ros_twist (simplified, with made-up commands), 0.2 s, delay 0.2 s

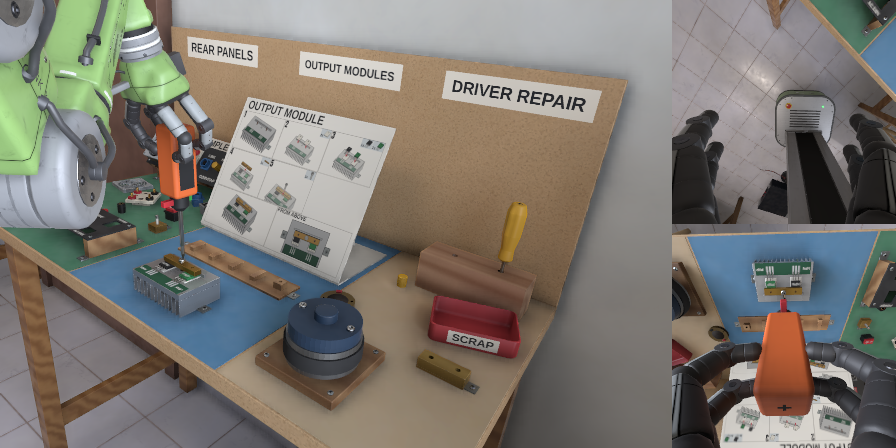R 406 -224 1038, 28 -22 -94, 61 79 0, 36, tips 19 -26 129, 18 26 129, -18 26 129, -18 -26 129. L 349 168 1024, 0 0 -100, 0 -100 0, 126, tips 18 74 147, 18 -74 147, -18 -74 147, -18 74 147. Base. Camera -291 -418 1227, 92 -7 -38, -4 -100 9

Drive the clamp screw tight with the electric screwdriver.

right_twist: {linear: {x: 0.000, y: 0.000, z: 0.000}, angular: {x: 0.00, y: 0.00, z: 0.00}}
right_gripper: {position: 0.021}
right_thumb: {thumb_x: -0.003, thumb_y: 0.005, thumb_z: -0.005}
right_index: {index_x: 0.000, index_y: -0.005, index_z: -0.010}
right_middle: {middle_x: 0.000, middle_y: -0.010, middle_z: -0.010}
right_ring: {ring_x: 0.000, ring_y: 0.009, ring_z: -0.011}
left_twist: {linear: {x: 0.000, y: 0.000, z: 0.000}, angular: {x: 0.00, y: 0.00, z: 0.00}}
left_gripper: {position: 0.126}
left_thumb: {thumb_x: 0.000, thumb_y: 0.000, thumb_z: 0.000}
left_index: {index_x: 0.000, index_y: 0.000, index_z: 0.000}
left_middle: {middle_x: 0.000, middle_y: 0.000, middle_z: 0.000}
left_ring: {ring_x: 0.000, ring_y: 0.000, ring_z: 0.000}
cmd_vel: {linear: {x: 0.000, y: 0.000}, angular: {z: 0.00}}
